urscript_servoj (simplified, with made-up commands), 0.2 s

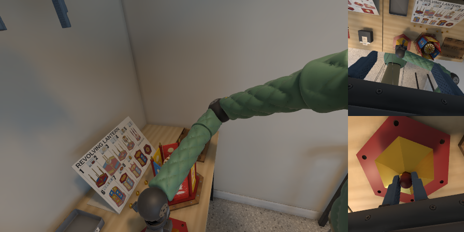R joints 53 37 -89 116 54 -84 73, 558 -58 64, 0 0 -100, 12 -99 0, 23. L joints 120 20 -94 89 -62 97 -110, 738 -65 746, 0 0 -100, 0 -100 0, 110. Torso joints 872. Base. Camera 350 162 710, 39 -79 -48, -92 -39 -9
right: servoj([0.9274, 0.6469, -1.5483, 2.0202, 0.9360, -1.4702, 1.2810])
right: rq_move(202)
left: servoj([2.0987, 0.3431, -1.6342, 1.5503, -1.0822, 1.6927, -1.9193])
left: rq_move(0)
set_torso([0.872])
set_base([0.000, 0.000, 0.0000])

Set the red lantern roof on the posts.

right: servoj([0.9743, 0.6592, -1.5277, 2.0785, 0.9900, -1.5186, 1.3043])
right: rq_move(226)
left: servoj([2.0987, 0.3438, -1.6343, 1.5522, -1.0825, 1.6920, -1.9184])
set_base([0.000, 0.000, 0.0002])
